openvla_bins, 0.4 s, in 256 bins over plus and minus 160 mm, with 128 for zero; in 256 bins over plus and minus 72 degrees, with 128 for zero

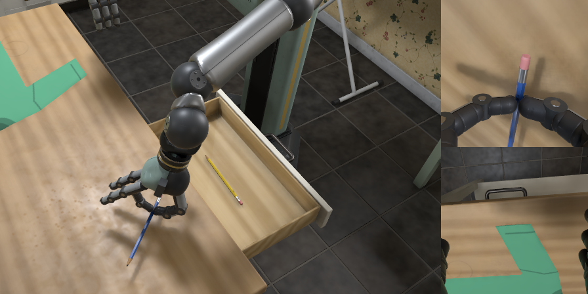R -312 -348 1176, -8 65 75, 55 66 -51, 126, tips 0 -75 145, 23 74 147, 0 74 147, -23 74 147. L -141 131 961, -35 71 61, 92 39 7, 1, tips 0 13 129, 23 -92 138, 0 -6 131, -23 -93 137. Camera 1709, 8 -66 -75

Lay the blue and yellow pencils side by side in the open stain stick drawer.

128 127 128 128 128 128 255 128 128 128 128 128 128 128 128 128 128 128 128 169 81 165 130 117 106 0 128 128 128 128 128 127 128 128 128 128 128 127
